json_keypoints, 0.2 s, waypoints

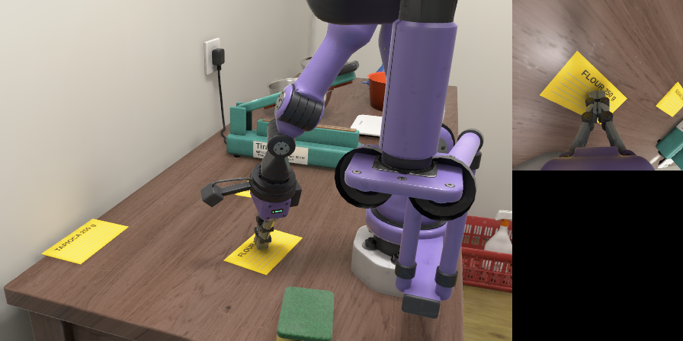R 218 19 16, 20 -25 -95, 60 -74 32, 0. Camera -10 692 436, 31 -87 -39, -94 -34 1
{"arm": {"points": [193.5, 48.4, 130.2, 211.7, 26.1, 13.3, 223.7, 11.3, 19.7]}}

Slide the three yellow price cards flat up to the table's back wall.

{"arm": {"points": [198.9, 45.6, 126.9, 218.2, 24.2, 9.9, 230.8, 8.6, 16.8]}}
